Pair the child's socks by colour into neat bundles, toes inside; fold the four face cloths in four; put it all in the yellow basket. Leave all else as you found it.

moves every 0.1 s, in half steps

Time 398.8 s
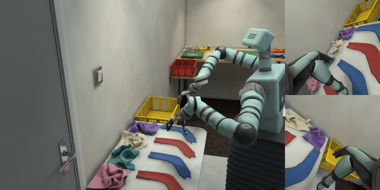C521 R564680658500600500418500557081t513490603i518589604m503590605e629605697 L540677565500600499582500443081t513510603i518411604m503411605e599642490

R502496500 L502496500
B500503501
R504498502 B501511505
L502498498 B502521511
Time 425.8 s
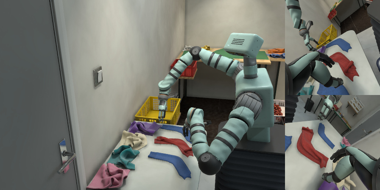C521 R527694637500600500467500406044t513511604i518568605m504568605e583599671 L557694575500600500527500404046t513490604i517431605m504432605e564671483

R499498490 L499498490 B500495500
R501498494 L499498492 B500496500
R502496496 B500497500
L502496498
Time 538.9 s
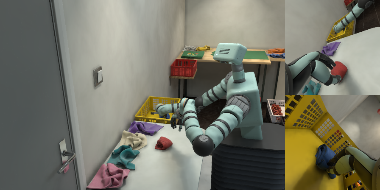C521 R539745749512594532531466589000t510529605i518540605m506544607e599697701 L544690595501600500554500416029t513482604i518440605m503440605e561662503

R514496515498504502500
R514496515
R516498514498502500500
R516498514498504500500
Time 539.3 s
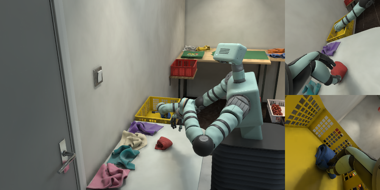C521 R541745752512594531534467588000t510529605i518540605m506544607e601697703 L544690595501600500554500416029t513482604i518440605m503440605e561662503

R514498515
R516498516498502500500
R516496518498504500500
R516498516
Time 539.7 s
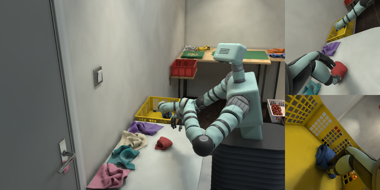C521 R544745756512595529536468588000t510529605i518540605m506544607e603697705 L544690595501600500554500416029t513482604i518440605m503440605e561662503

R514498515500502502500
R511498513
R509498509498502500500
R507496505
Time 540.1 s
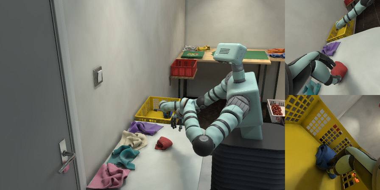C521 R546746759512595528537469587000t510529605i518540605m506544607e604698706 L544690595501600500554500416029t513482604i518440605m503440605e561662503

hold
hold
hold
R502496498t505524491i498489495m499490495
R502496496t504512496i499499499m498498497
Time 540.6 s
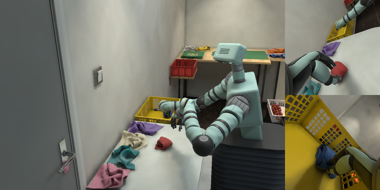C521 R547745759512595528538469587000t510529605i520540605m506544607e604698706 L544690595501600500554500416029t513482604i518440605m503440605e561662503

R502496496t503499498i499511500m498508498
R500496496t503494499i498514500m498511498
R500496496t503492500i499514500m499510499
R501494494i499509500m499506500
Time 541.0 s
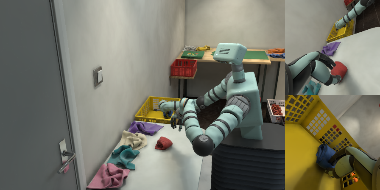C521 R546745758512595528538469587018t513524604i518555605m503555605e604698706 L544690595501600500554500416029t513482604i518440605m503440605e561662503

R501494494t500498500i500503500m500501500
R502496496
R502496498i500499500
hold
hold
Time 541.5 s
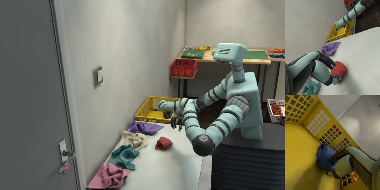C521 R546745757512595528538469587020t513523604i518556605m504555605e604698705 L544690595501600500554500416029t513482604i518440605m503440605e561662503

R501490494
R499480490
R497474486
R496468482
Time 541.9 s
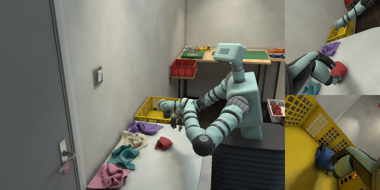C521 R545741755512595528538469587020t513523604i518556605m504555605e604699704 L544690595501600500554500416029t513482604i518440605m503440605e561662503

R496462482498496500500
R494458483496490500500
R494458483492484501500e511504511
R494458483490478501500
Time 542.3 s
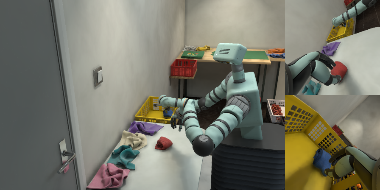C521 R543732751509596525529474592020t513523604i518556605m504555605e606701705 L544690595501600500554500416029t513482604i518440605m503440605e561662503

R494456485488474501500
R495456486486476503500
R495456488488476503500
R495456488488476501500
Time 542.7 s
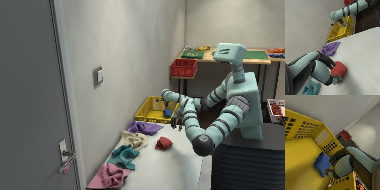C521 R541723747503599517511483598020t513523604i518556605m504555605e610702707 L544690595501600500554500416029t513482604i518440605m503440605e561662503

R495458488488478501500
R495462490490480501500
R497468494492484501500
R500476496494488501500
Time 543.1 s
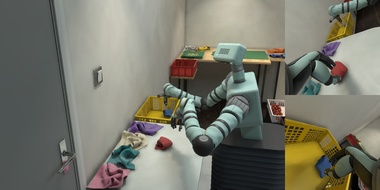C521 R540716745500600510497490599020t513523604i518556605m504555605e611701709 L544690595501600500554500416029t513482604i518440605m503440605e561662503

R500486498
hold
hold
hold
R501490492500496502500t500494500i500506500m500507500e503496506 L486496485500498500500
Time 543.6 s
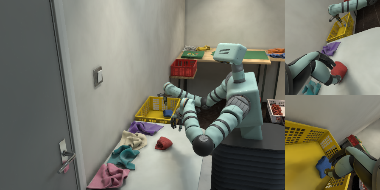C521 R540715745500600509495491599020t513523604i518556605m504555605e610701709 L544690595501600500554500416029t513482604i518440605m503440605e561662503

R500482482500490502500t500490500i500510500m500511500 L470496467500494500500
R501476472500486500500m500509500 L457498452500490500500
R500472462498484500500 L444498442500488500500
R497468456498480500500 L435498433500486502500e535488474
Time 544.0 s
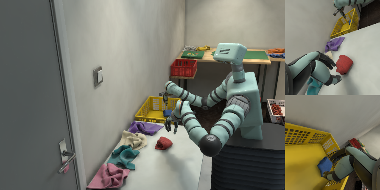C521 R539710739498600509485491599038t513514604i518565605m504565605e611702708 L534689585501600501560500420029t513482604i518440605m503440605e568658497

R497466452500478498500 L432500427498486502500e532494479
R497466450500478500500t500499500 L432498429498486502500
R497468448500478500500 L435498435500484502500
R496472446500478500500e490502483 L443498440498484500500
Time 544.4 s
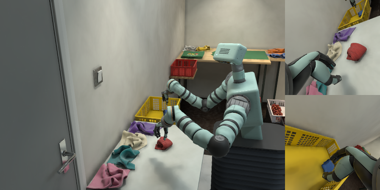C521 R538703728497600509468491594040t513513604i518565605m504566605e609703703 L518690570500600501568500427029t513482604i518440605m503440605e575657492

R498474446500478500500e490502483 L450498447498484500500
R498478444500478500500e490504479 L460496460498484502500
R498484442498478500500e490506477 L471498469498484502500
R498488442498478500500e493506477 L484498480498486502500
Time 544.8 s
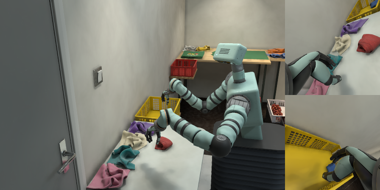C521 R537699715495600508453491588040t513513604i518565605m504566605e607705698 L508690560500600500576500435029t513482604i518440605m503440605e576656492

R498494440500480500500e493506475 L493496491500490500500
R499496436500486500500e495506470 L500496498500494500500
R499498434502488502500e492508467
R499498432502488502500e492508465
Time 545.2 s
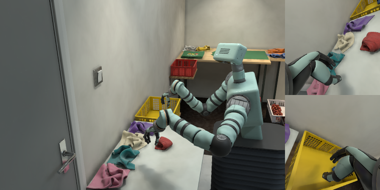C521 R536698700493599509442489581040t513513604i518565605m504566605e606707691 L507690559500600500580500439029t513482604i518440605m503440605e576655492

R499498430500490502500e492506463
R498496428500490502500e492502463
R500498426502490502500e492502463
R500498424502490502500e492502461
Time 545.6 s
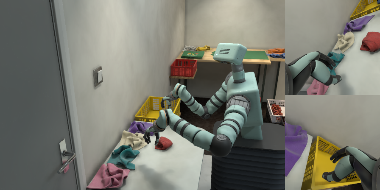C521 R535698684491599510436487576040t513513604i518565605m504566605e605708682 L507690559500600500580500439029t513482604i518440605m503440605e576655492

R500498422500490502500e492500461
R500498420500488502500
R500496422502488502500
R500496420500488502500e490494467
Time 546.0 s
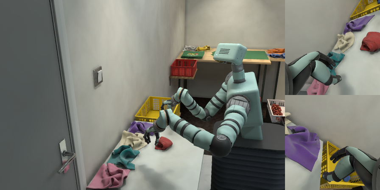C521 R534698666489599511430485570040t513513604i518565605m504566605e603708673 L507690559500600500580500439029t513482604i518440605m503440605e576655492

R500496420500490502500e486488477
R500498420502490502500e482486482
R500498422500488502500e478484484
R500496422500488502500e476480484
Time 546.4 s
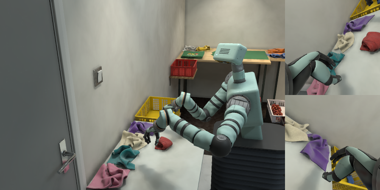C521 R533699647487598511425483563040t513513604i518565605m504566605e600705668 L507690559500600500580500439029t513482604i518440605m503440605e576655492

R500496422500490502500e474476483
R500498424500490502500e474474483
R500498426500490502500e474472481
R498502426e473472477
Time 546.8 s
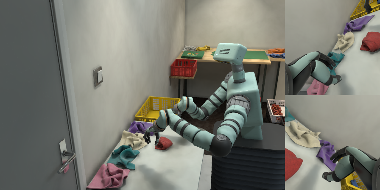C521 R532699630485598512420481557040t513513604i518565605m504566605e595700663 L507690559500600500580500439029t513482604i518440605m503440605e576655492

R498508428e473468473
R498514428e471464477
R498518428e468456481
R499522436498498500500e464452486
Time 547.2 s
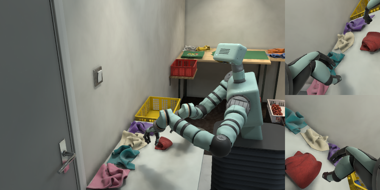C521 R531703613484598512420480557040t513513604i518565605m504566605e589692656 L507690559500600500580500439029t513482604i518440605m503440605e576655492

R500520444e465448488
R499516456e469450489
R501510468e475456491
R502504484e485474496
